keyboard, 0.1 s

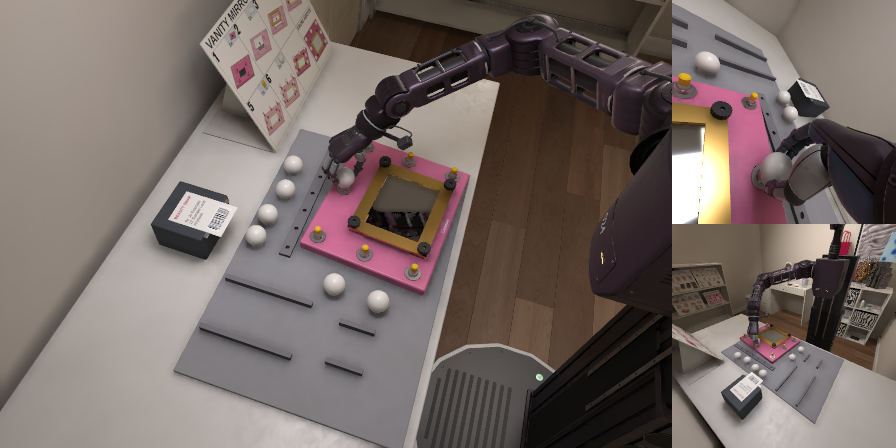R 55 863 732, 0 100 0, -93 0 -36, 31, tips 13 16 104, 19 60 105, 5 60 105, -9 36 47, -18 35 42. Base. Camera 943, 3 82 57, 100 -4 0

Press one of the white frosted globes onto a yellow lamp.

> f5 x15
